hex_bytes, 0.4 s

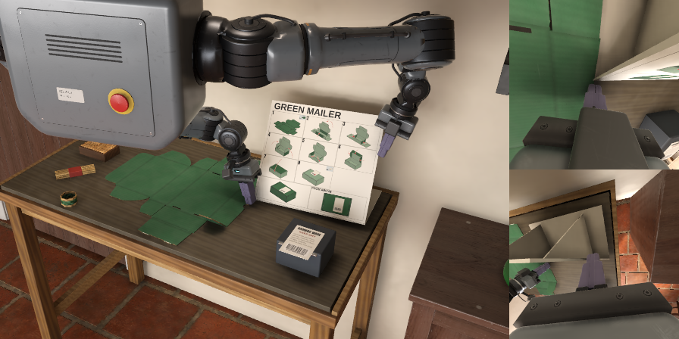R 364 703 1266, -20 97 11, 87 23 -44, 0. L 5 894 1304, 25 96 -9, 82 -26 -51, 0. Base. Camera 927, 1 52 85, 100 -2 0

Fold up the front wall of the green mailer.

8057E27E9800800800FFF800800800800800800F25800800800
